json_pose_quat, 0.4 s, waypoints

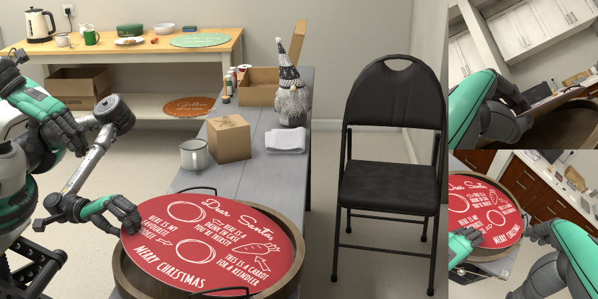R 433 -243 349, 0 0 -100, 100 0 0, 96, tips 15 -12 123, 21 106 124, 4 106 125, -13 107 122, -28 104 102. L 536 -185 110, 80 -29 -53, -54 3 -84, 2, tips 15 -37 123, 20 -54 124, 4 -55 124, -12 -54 120, -27 -54 109. Camera 968 -1167 779, -18 89 -41, 98 17 -6
{"right": {"position": [0.433, -0.243, 0.349], "rotation": [0.000, -0.707, -0.707, 0.000], "gripper": 0.096, "thumb": [0.015, -0.012, 0.123], "index": [0.021, 0.106, 0.124], "middle": [0.004, 0.106, 0.125], "ring": [-0.013, 0.107, 0.122], "little": [-0.028, 0.104, 0.102]}, "left": {"position": [0.536, -0.185, 0.110], "rotation": [0.246, -0.557, 0.673, -0.420], "gripper": 0.002, "thumb": [0.015, -0.037, 0.123], "index": [0.020, -0.054, 0.124], "middle": [0.004, -0.055, 0.124], "ring": [-0.012, -0.054, 0.120], "little": [-0.027, -0.054, 0.109]}}

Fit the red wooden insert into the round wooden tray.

{"right": {"position": [0.434, -0.243, 0.349]}, "left": {"position": [0.540, -0.184, 0.073], "rotation": [0.224, -0.563, 0.710, -0.358], "gripper": 0.006, "thumb": [0.015, -0.036, 0.123], "index": [0.020, -0.056, 0.124], "middle": [0.004, -0.057, 0.124], "ring": [-0.012, -0.056, 0.119], "little": [-0.027, -0.057, 0.109]}}
